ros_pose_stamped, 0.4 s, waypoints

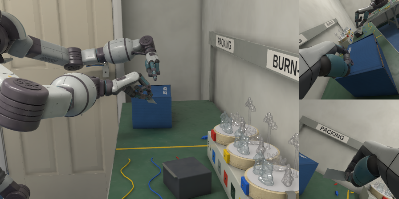R 737 -27 204, 71 25 -66, 66 10 74, 0, tips 22 51 152, 26 65 155, 9 56 78. L 785 410 180, 9 -30 -95, -25 92 -31, 0, tips 44 -96 117, 40 -137 149, 7 -50 81. Base. Camera 699 -1382 538, 3 97 -25, 100 -4 -2
right_pose: {position: {x: 0.7370, y: -0.0268, z: 0.2036}, orientation: {x: 0.571, y: 0.710, z: 0.350, w: 0.216}}
right_gripper: {position: 0.0000}
right_thumb: {thumb_x: 0.0219, thumb_y: 0.0508, thumb_z: 0.1521}
right_index: {index_x: 0.0259, index_y: 0.0654, index_z: 0.1548}
right_middle: {middle_x: 0.0087, middle_y: 0.0562, middle_z: 0.0783}
left_pose: {position: {x: 0.7850, y: 0.4102, z: 0.1797}, orientation: {x: -0.129, y: 0.979, z: -0.156, w: 0.025}}
left_gripper: {position: 0.0000}
left_thumb: {thumb_x: 0.0445, thumb_y: -0.0961, thumb_z: 0.1170}
left_index: {index_x: 0.0405, index_y: -0.1366, index_z: 0.1495}
left_middle: {middle_x: 0.0074, middle_y: -0.0498, middle_z: 0.0805}
base: {forward: 0.0000, left: 0.0000, turn_left: 0.000}

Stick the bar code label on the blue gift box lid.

right_pose: {position: {x: 0.7329, y: 0.0679, z: 0.2039}, orientation: {x: 0.634, y: 0.632, z: 0.367, w: 0.252}}
right_thumb: {thumb_x: 0.0238, thumb_y: 0.0599, thumb_z: 0.1490}
right_index: {index_x: 0.0279, index_y: 0.0505, index_z: 0.1489}
right_middle: {middle_x: 0.0087, middle_y: 0.0562, middle_z: 0.0782}
left_pose: {position: {x: 0.7850, y: 0.4103, z: 0.1796}, orientation: {x: -0.129, y: 0.979, z: -0.157, w: 0.025}}
left_thumb: {thumb_x: 0.0445, thumb_y: -0.0960, thumb_z: 0.1170}
left_index: {index_x: 0.0405, index_y: -0.1364, index_z: 0.1496}
left_middle: {middle_x: 0.0074, middle_y: -0.0498, middle_z: 0.0804}
base: {forward: -0.0001, left: 0.0000, turn_left: 0.000}
